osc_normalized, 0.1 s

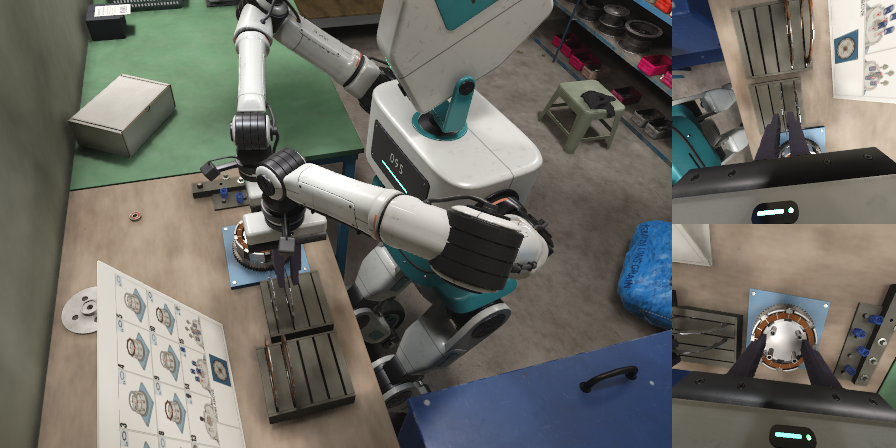R 395 -92 76, 0 0 -100, -14 -99 0, 64. L 400 74 119, 0 0 -100, 99 -16 0, 14. Base. Camera 565 572 855, -31 -59 -74, -91 41 5

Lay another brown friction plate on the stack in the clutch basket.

[0.000, 0.001, -0.011, 0.000, 0.000, 0.000, -0.05, 0.001, 0.000, -0.008, 0.000, 0.000, 0.000, 0.78, 0.000, 0.000, 0.000]
